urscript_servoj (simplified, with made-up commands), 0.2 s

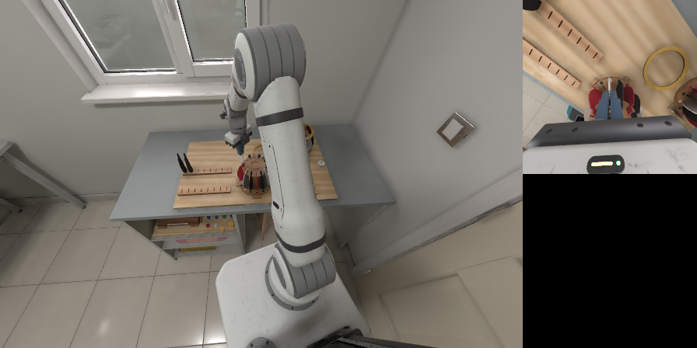R joints 0 30 106 0 43 150, 580 4 173, 2 0 -100, 50 -87 1, 2. Torso joints 516. Base. Head -20 52. Camera -5 124 760, 58 -22 -78, -35 -94 0
servoj([-0.0070, 0.5150, 1.8558, 0.0050, 0.7476, 2.6194])
rq_move(251)
set_torso([0.516])
set_base([0.000, 0.000, 0.0000])
set_head([-0.3548, 0.9018])

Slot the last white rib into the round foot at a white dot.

servoj([-0.0034, 0.5115, 1.8700, 0.0055, 0.7372, 2.6150])
rq_move(255)
